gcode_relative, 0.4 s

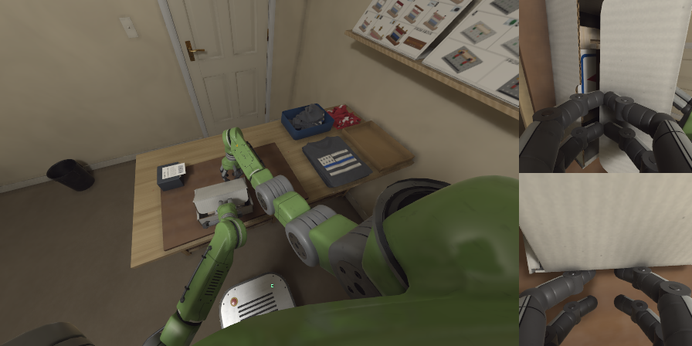R 629 -55 861, 0 17 -98, -1 98 17, 18, tips 19 -17 147, 18 17 147, -18 17 147, -18 -17 146. L 443 0 915, 70 -2 -71, 71 -2 70, 0, tips 18 4 147, 18 -8 148, -18 -9 146, -18 5 147. Base. Camera 102 -24 1588, 56 -19 -81, -33 -94 0

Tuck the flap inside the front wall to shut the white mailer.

T1 G91 G1 X0.0 Y0.0 Z0.0 A0.0 B0.0 C0.0 S17.8
T1 M100 (index) 0.0 -1.0 -1.2
T2 G91 G1 X5.9 Y-0.2 Z-3.4 A-0.1 B-2.6 C-0.4 S0.0
